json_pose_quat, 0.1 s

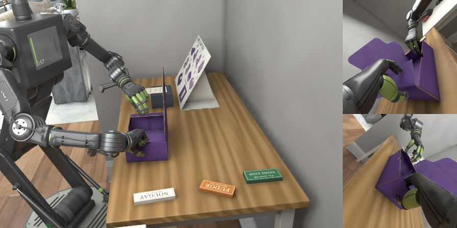R 552 -131 43, 29 40 -87, -33 89 30, 5, tips 14 39 123, 23 58 124, 7 60 125, -9 43 56, -22 42 51. L 461 71 103, 52 -11 -85, -62 63 -46, 60, tips 15 -9 125, 24 -83 125, 6 -84 126, -10 -40 66, -21 -39 60. Base. Camera 1048 -1016 701, -34 82 -45, 93 36 -6
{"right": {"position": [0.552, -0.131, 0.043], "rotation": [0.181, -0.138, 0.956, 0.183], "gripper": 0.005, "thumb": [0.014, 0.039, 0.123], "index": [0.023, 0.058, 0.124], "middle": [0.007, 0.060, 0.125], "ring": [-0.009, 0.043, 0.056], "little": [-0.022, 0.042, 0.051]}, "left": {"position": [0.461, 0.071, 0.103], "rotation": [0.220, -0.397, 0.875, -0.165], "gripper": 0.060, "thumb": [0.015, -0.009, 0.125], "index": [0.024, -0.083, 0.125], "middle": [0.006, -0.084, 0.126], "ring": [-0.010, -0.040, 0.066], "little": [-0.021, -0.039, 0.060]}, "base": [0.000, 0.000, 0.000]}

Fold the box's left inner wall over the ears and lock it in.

{"right": {"position": [0.548, -0.130, 0.019], "rotation": [0.166, -0.140, 0.961, 0.172], "gripper": 0.000, "thumb": [0.016, 0.050, 0.119], "index": [0.023, 0.053, 0.123], "middle": [0.006, 0.053, 0.122], "ring": [-0.010, 0.043, 0.056]}, "left": {"position": [0.469, 0.067, 0.081], "rotation": [0.232, -0.330, 0.896, -0.187], "thumb": [0.015, -0.010, 0.125], "index": [0.024, -0.085, 0.125]}}
